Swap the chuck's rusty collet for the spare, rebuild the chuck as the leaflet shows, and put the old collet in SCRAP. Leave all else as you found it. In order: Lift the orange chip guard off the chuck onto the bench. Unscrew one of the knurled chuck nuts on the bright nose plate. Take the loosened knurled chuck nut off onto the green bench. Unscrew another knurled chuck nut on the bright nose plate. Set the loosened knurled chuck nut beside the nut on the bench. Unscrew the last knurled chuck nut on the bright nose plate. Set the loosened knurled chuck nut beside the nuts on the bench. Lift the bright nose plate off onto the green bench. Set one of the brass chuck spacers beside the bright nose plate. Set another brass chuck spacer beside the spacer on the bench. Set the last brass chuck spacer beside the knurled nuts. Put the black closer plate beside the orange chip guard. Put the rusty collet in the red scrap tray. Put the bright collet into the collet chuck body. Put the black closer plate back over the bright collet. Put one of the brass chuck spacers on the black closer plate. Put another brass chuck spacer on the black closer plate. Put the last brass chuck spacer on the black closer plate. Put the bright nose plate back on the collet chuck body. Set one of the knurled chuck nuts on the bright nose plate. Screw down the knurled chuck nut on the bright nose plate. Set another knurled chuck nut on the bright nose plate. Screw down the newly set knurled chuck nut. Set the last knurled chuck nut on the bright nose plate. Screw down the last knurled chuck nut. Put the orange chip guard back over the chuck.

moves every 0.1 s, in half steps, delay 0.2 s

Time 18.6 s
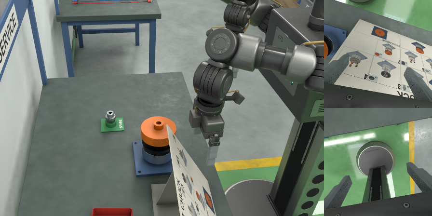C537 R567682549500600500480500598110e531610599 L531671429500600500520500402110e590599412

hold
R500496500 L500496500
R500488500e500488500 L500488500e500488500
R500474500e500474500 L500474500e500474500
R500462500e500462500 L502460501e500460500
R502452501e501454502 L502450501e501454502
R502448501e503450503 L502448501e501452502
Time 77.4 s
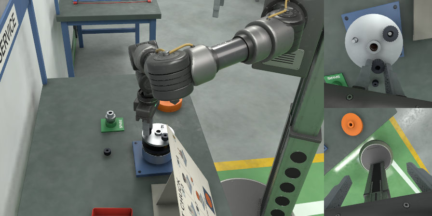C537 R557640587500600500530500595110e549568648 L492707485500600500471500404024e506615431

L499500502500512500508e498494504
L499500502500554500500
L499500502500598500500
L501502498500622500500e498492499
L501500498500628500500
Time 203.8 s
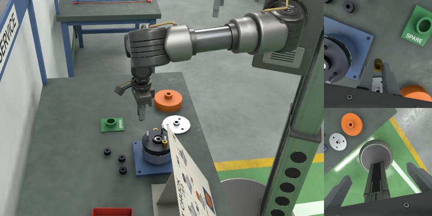C537 R557640587500600500530500595110e549567647 L486710511500600500473500596017e493611458

L525478399500514500500
L521498417500512500500
L515512443498508499500
L505510471
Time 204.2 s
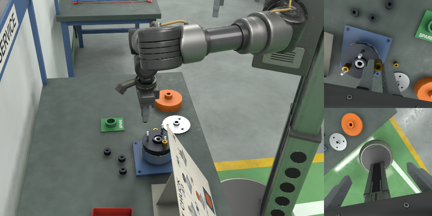C537 R557640587500600500530500595110e549567648 L490700493500600500483500599017e501603439

hold
L499500502
hold
hold
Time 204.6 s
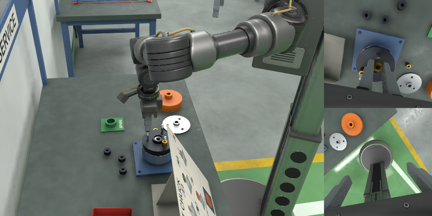C537 R557640587500600500530500595110e549567647 L492702485500600500487500599017e505605433

L501510498
L501518498
L500516500
hold
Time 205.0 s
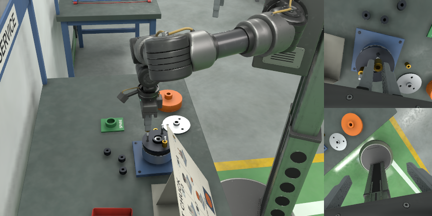C537 R557640587500600500530500595110e549567647 L492703485500600500486500599017e504605433

hold
hold
L500514500
L500530500
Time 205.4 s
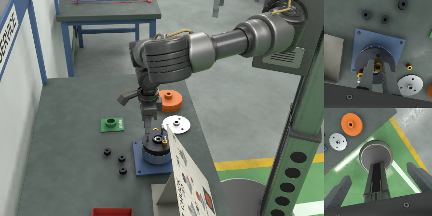C537 R557640587500600500530500595110e549567647 L492705485500600500486500599017e504606433

L500542500
L500540500
L500532500
L500520500500500500515
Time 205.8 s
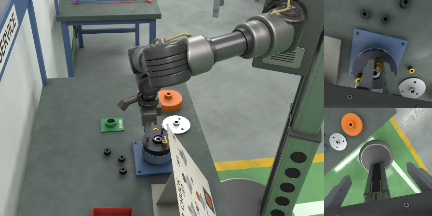C537 R557640587500600500530500595110e549567647 L492710485500600500486500599017e504609434

L500510500500500500513
hold
hold
L502494501
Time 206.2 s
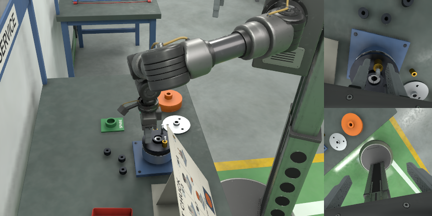C537 R557640587500600500530500595110e549567647 L492715485500600500486500599030e503612435

L502472501
L500446500
L500418504e507446486
L503404513e504438495
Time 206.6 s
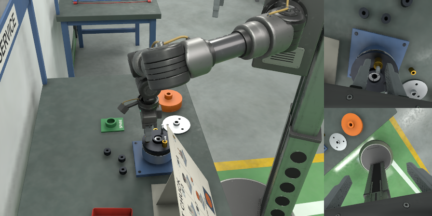C537 R557640587500600500530500595110e549567647 L492713485500600500486500599030e503611435

L509418540500500500500e490446520
L516448568e473466556
L519492589e458492582
L518528596e454514593
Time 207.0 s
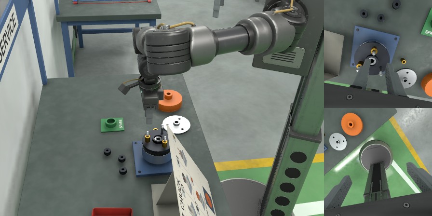C537 R557640586500600500530500595110e548567647 L493696488500600500486500599030e504601434

L518556591
L518570582
L518584567
L514592554
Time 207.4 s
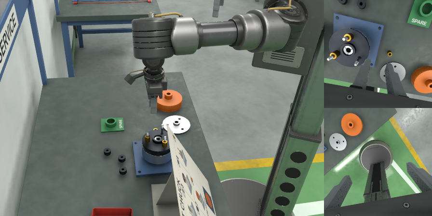C537 R557640587500600500530500595110e548567647 L497701508500600499486501599030e495603452

L508598538
L506600525
L503586513e503560521
L501564503e503538513
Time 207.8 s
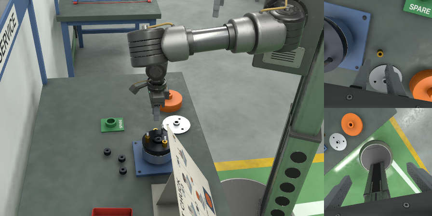C537 R557640587500600500530500595110e548567647 L499717517500600499486501599030e492617466

L501532498e503520504
L501510498
L500500500
hold
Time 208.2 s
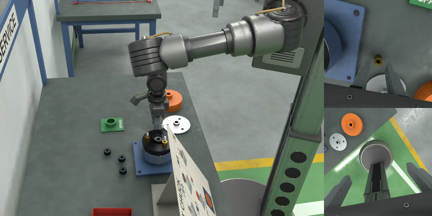C537 R557640587500600500530500595110e549567647 L499731519500600500487500599030e492626470

hold
L500516500
L500530500
L500530500
L500520500
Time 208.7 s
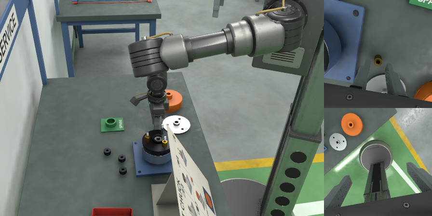C537 R557640587500600500530500595110e549567647 L499732519500600500486500599030e492627470

L500510500
L500504500
hold
L500500500500500500470
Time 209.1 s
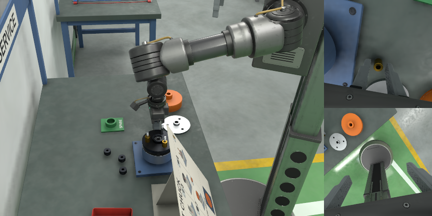C537 R557640587500600500530500595110e549567647 L499736519500600500486500599030e493630470

hold
hold
hold
hold
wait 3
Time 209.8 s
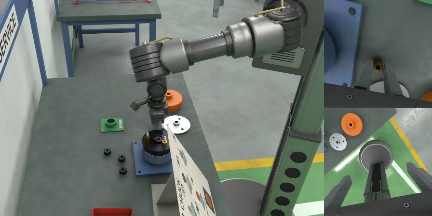C537 R557640587500600500530500595110e549567647 L499736519500600500486500599021e493630470

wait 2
L500474500
L501448498
L501420494
L503408488e493428479
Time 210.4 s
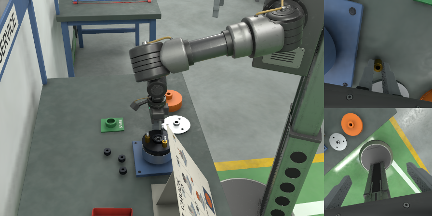C537 R557640587500600500530500595110e549567647 L499735519500600500487500599017e493629470

L505398480
L508400470
L511410454
L515422438
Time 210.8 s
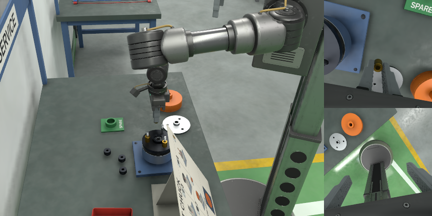C537 R557640587500600500530500595110e549567647 L499720518500600500487500599017e492616465

L517444419
L520468414
L517494428
L512512453
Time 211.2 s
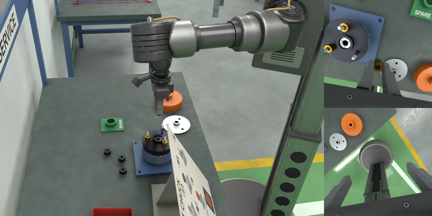C537 R557640587500600500530500595110e549567647 L502703508500600500486500599017e495605452

L504512478
hold
L499500502
hold
